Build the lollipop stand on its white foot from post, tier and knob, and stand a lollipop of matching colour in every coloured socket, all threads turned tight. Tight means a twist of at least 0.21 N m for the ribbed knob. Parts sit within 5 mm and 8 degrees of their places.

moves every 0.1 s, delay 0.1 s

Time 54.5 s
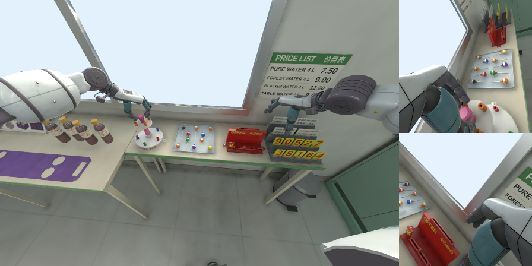C547 R592603365497600509470490595119t521486652i530630654m506630654e674532248 L421616390500600499418499442039t521471653i530412655m505412654e353549278

L501500501501468499500
L501500501501469499500
L501499501501469500500e496501493
L500500500501468500500e498517495
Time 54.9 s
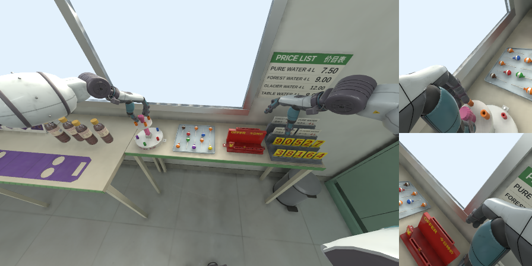C547 R592603365497600509470490595119t521486652i530630654m506630654e674532248 L422616390501600499452500412039t521472653i530412655m505412654e349543273

L500500500501468501500e501529498
L500501501500464501500e506538503
L500500502500458501500e513546510
L500501502500452501500e520540519
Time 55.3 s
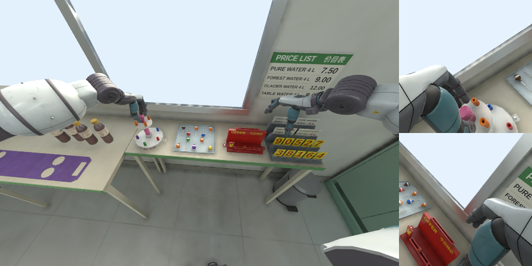C547 R592603365497600509470490595119t521486652i530630654m506630655e674532248 L422616390502600499499499400039t521472653i530412655m505412654e350553272

L500502501500447501500
L500499502500444502500t500496500i500503500m500502500
L500501501499442502500t500494500i500505500m500506500e539512543
L500501501499445502500i500505500m500504500
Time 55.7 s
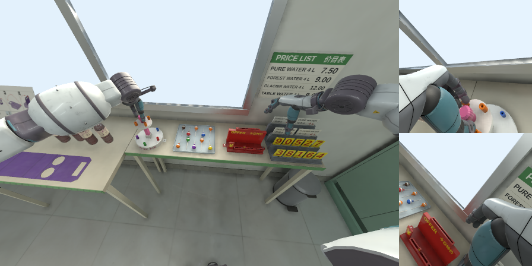C547 R592603365497600509470490595119t521486652i530630654m506630654e674532248 L421616391503600501568498427036t521470653i530414655m505413654e359565282

L500500501499453503500t500495500i500505500m500505500e537504537
L500501499498465503500t500496500i500505500m500504500e527493529
L499499500499481502500m500504500e514486517
L499499499499499501500t500495499i500504499m500501500e500482505
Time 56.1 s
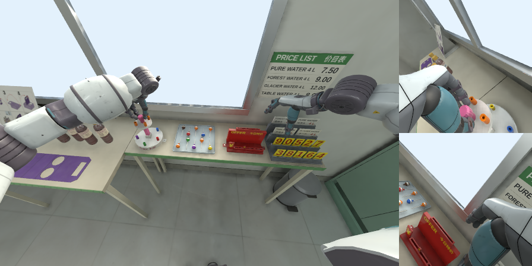C547 R592603365497600509470491595119t521486652i530630654m506630654e674532248 L421616391501600501598499479024t521464653i530420655m505419654e372567295

L500500499499519501500t501488497i500507498m501502499e485481492
L500500499499535500500t501487496i500507497
L500500499500547499500i500508498m500504499
L500500498500554499500t501491498
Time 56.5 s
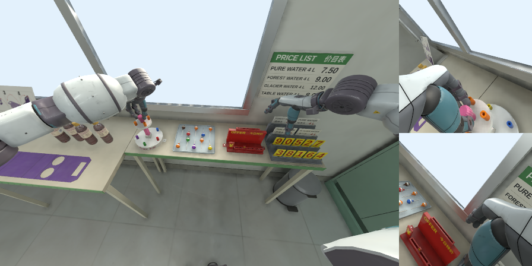C547 R592603365497600509470490595119t521486652i530630654m506630654e674532248 L421617391501600500586499449021t522462653i530421654m506420654e368560293

L500499498501557499500
L501499498501557499500t500491498i500507498
L500499498501553498500t500491498i500505499m500502499e474491465
L500499499501549498500t500493498e480478475
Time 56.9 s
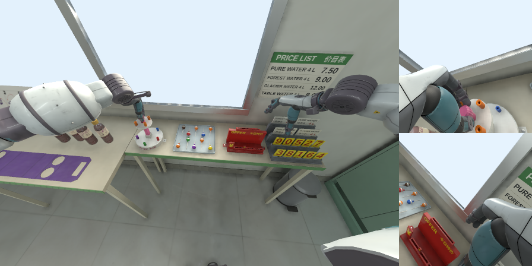C547 R592602365497600509470490595119t521486652i530630654m506630654e674532248 L422617391500600499524499403021t522463653i530422654m505421654e355558278

L500499500501543498500i499504499m501501499e487468486
L500499500501536498500t500494499m501501500e493466494
L499499499500532498500i500504499e497471499
L499499499500532499500i500504499
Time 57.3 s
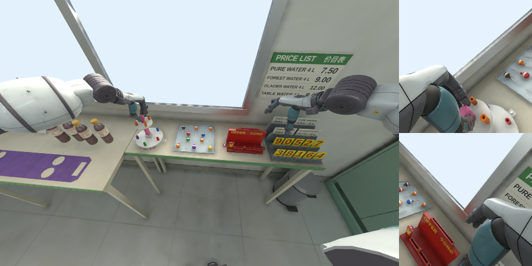C547 R592603365497600509470490595119t521486652i530630654m506630654e674532248 L422617390500600500467500405022t522463653i530421655m506420654e349547272

L499499500500532499500
L499500500500532499500t499495499i500503499
L500500500499533499500t499496499
L500500500499535499500t499497499i500502499m500501499e512513516
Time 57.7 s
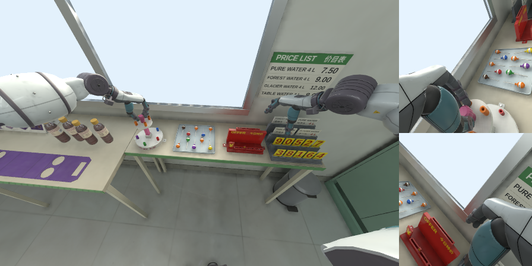C547 R592602365497600509470490595119t521486652i530630654m506630655e674532248 L421616390500600500429500429022t522463653i530421655m506420655e350545273

L500500500500537499500
L500500500500540499500t500496499
L500500500499546500500t500494498i499504499e529510535
L500500500499551500500t500492498i499505499m500503499
